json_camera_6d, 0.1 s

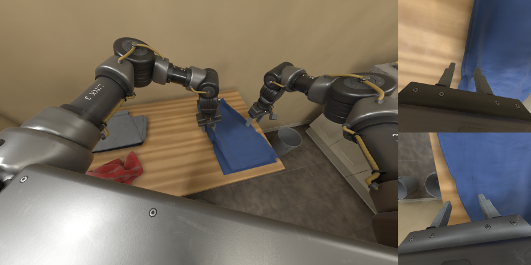R 302 -58 742, -7 58 81, -90 31 -30, 63. L 51 -16 708, 6 55 83, 97 -23 8, 44. Base. Head 12 56. Camera 1443, 0 -56 -83
{"right": {"position": [0.302, -0.058, 0.742], "rotation": [0.422, 0.752, -0.506, -0.904, 0.307, -0.298], "gripper": 0.063}, "left": {"position": [0.051, -0.016, 0.708], "rotation": [-0.235, -0.804, 0.546, 0.970, -0.231, 0.077], "gripper": 0.044}, "base": [0.000, 0.000, 0.000], "head": [0.209, 0.979]}

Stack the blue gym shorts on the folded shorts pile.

{"right": {"position": [0.298, -0.050, 0.753], "rotation": [0.374, 0.769, -0.518, -0.925, 0.267, -0.271], "gripper": 0.063}, "left": {"position": [0.056, -0.008, 0.717], "rotation": [-0.235, -0.805, 0.545, 0.970, -0.232, 0.076], "gripper": 0.044}, "base": [0.000, 0.000, 0.000], "head": [0.211, 0.976]}
